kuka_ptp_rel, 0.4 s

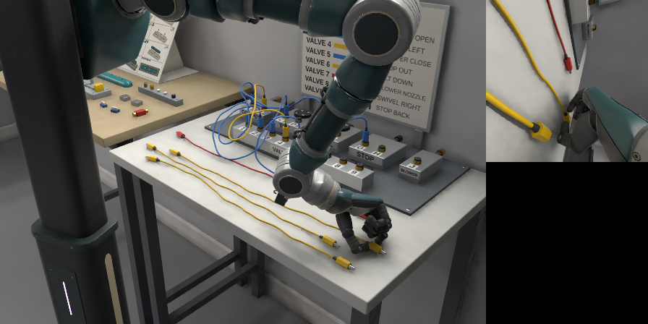R joints 24 86 -107 115 -11 -81 108, 139 -527 4, -32 -60 -73, 88 -47 1, 10, tips 18 29 106, 18 65 108, 6 43 74, -10 40 66, -21 39 60. Torso joints 839. Base. Camera -656 -643 600, 79 39 -46, 43 -90 -2

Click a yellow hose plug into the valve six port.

PTP_REL {A1 -0.40, A2 -1.29, A3 -0.05, A4 -1.56, A5 0.04, A6 0.26, A7 0.61}
GRIP(10.4)
